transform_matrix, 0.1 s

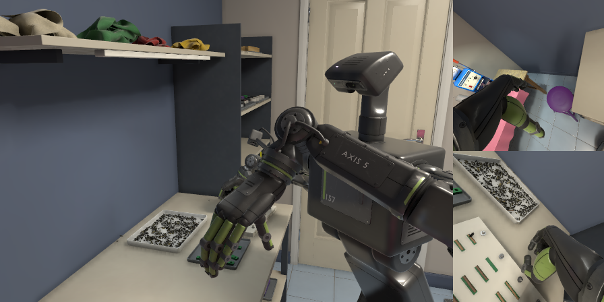R 45 -694 56, 0 0 -100, 83 -56 0, 4, tips 17 34 106, 18 61 108, 7 43 74, -10 40 66, -21 39 60. L 488 133 362, 0 0 -100, -100 0 0, 96, tips 15 12 123, 21 -106 124, 4 -106 125, -13 -107 122, -28 -104 102. Base. Camera 748 575 662, -46 -85 -24, -88 48 -1
right matrix: 0.563 0.827 0.000 0.045 0.827 -0.563 0.001 -0.694 0.001 -0.001 -1.000 0.056; gripper: 0.004; thumb: 0.017 0.034 0.106; index: 0.018 0.061 0.108; middle: 0.007 0.043 0.074; ring: -0.010 0.040 0.066; little: -0.021 0.039 0.060
left matrix: 0.000 -1.000 -0.001 0.488 -1.000 0.000 0.001 0.133 -0.001 0.001 -1.000 0.362; gripper: 0.096; thumb: 0.015 0.012 0.123; index: 0.021 -0.106 0.124; middle: 0.004 -0.106 0.125; ring: -0.013 -0.107 0.122; little: -0.028 -0.104 0.102
base: 0.000 0.000 0.000

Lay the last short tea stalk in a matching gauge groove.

right matrix: 0.419 0.908 -0.001 0.080 0.908 -0.419 0.002 -0.697 0.002 -0.002 -1.000 0.057; thumb: 0.017 0.033 0.106; middle: 0.007 0.044 0.074; ring: -0.010 0.040 0.065; little: -0.021 0.040 0.059
left matrix: 0.000 -1.000 -0.001 0.488 -1.000 0.000 0.000 0.133 0.000 0.001 -1.000 0.362
